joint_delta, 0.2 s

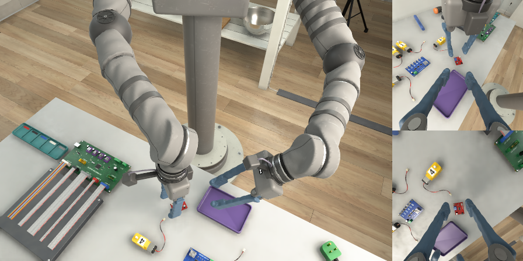R joints 80 -4 -93 36 -131 98 71, 680 -16 45, 6 -10 -99, -86 -52 0, 42. L joints 56 31 -55 67 -102 79 -88, 657 104 81, 10 -74 -66, -99 -13 -1, 42. Camera 957 89 724, -61 -8 -79, -11 99 -1

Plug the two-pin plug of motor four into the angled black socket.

R500498501494502501498500 L505498496493500508496500
